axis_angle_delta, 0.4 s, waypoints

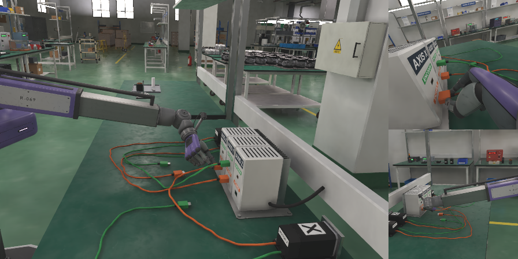R 838 242 46, 75 -4 -65, -4 -100 2, 0, tips 17 35 121, 16 64 123, 7 32 71, -8 29 65, -17 31 57. Base. Camera 996 -693 499, -23 92 -32, 97 25 4

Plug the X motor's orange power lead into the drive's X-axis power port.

position: -0.1 0.0 -0.1; rotation: -0.20 0.45 -0.87 0.3; gripper: 1.0; thumb: -0.2 -0.8 0.0; index: -0.1 0.3 0.0; middle: 0.0 0.4 1.5; ring: -0.1 0.3 1.3; little: 0.0 0.1 1.0
base: 0.0 0.0 0.0
